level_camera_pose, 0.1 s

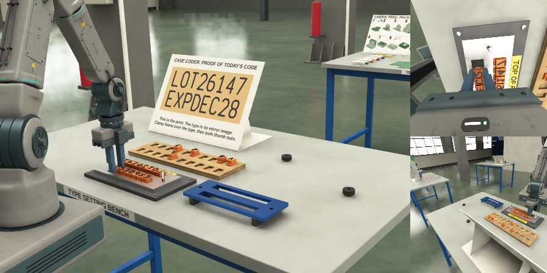R -270 497 1360, 1 100 0, 66 -1 75, 21. Base. Camera 535, -1 29 96, 100 5 0
R432624590501600500566499575021 B500500500

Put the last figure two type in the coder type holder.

R432624590501600500566499575035
